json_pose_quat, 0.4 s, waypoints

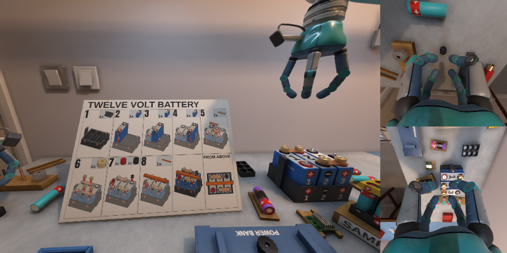R 350 -376 284, 0 -1 -100, 46 -89 1, 31, tips 0 -22 123, 22 0 123, 0 22 123, -23 0 123. L 546 315 84, 0 0 -100, -85 -53 0, 31, tips 0 23 123, 23 0 123, 0 -22 123, -23 0 123. Base. Head -20 14. Camera 164 -32 281, 91 -33 -25, -34 -94 0
{"right": {"position": [0.350, -0.376, 0.284], "rotation": [0.003, 0.972, 0.235, 0.000], "gripper": 0.031, "thumb": [0.000, -0.022, 0.123], "index": [0.022, 0.000, 0.123], "middle": [0.000, 0.022, 0.123], "ring": [-0.023, 0.000, 0.123]}, "left": {"position": [0.546, 0.315, 0.084], "rotation": [0.002, -0.874, 0.486, 0.002], "gripper": 0.031, "thumb": [0.000, 0.023, 0.123], "index": [0.023, 0.000, 0.123], "middle": [0.000, -0.022, 0.123], "ring": [-0.023, 0.000, 0.123]}, "base": [0.000, 0.000, 0.000], "head": [-0.351, 0.249]}

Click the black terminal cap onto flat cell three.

{"right": {"position": [0.350, -0.377, 0.284], "rotation": [0.002, 0.972, 0.235, 0.001]}, "left": {"position": [0.546, 0.314, 0.071], "gripper": 0.032, "thumb": [0.000, 0.022, 0.123], "index": [0.022, 0.000, 0.123], "ring": [-0.022, 0.000, 0.123]}}
